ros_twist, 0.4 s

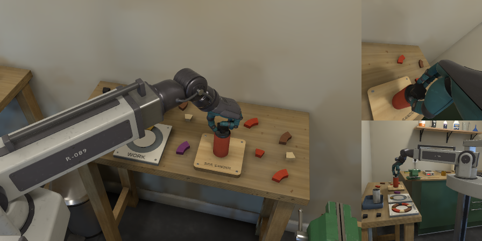R 378 -534 147, -1 0 -100, 32 -95 -1, 35, tips 16 22 122, 24 72 123, 7 71 123, -9 31 78, -18 32 70. Base. Camera -318 -426 883, 70 2 -71, 0 -100 -2

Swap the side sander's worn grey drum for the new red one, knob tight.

twist: {linear: {x: 0.001, y: 0.001, z: 0.000}, angular: {x: -0.01, y: 0.01, z: 0.06}}
gripper: {position: 0.016}
thumb: {thumb_x: 0.001, thumb_y: 0.047, thumb_z: -0.017}
index: {index_x: -0.002, index_y: -0.027, index_z: -0.007}
middle: {middle_x: -0.001, middle_y: -0.021, middle_z: -0.008}
ring: {ring_x: 0.000, ring_y: -0.003, ring_z: -0.010}
little: {little_x: 0.006, little_y: -0.003, little_z: -0.012}
cmd_vel: {linear: {x: 0.000, y: 0.000}, angular: {z: 0.000}}
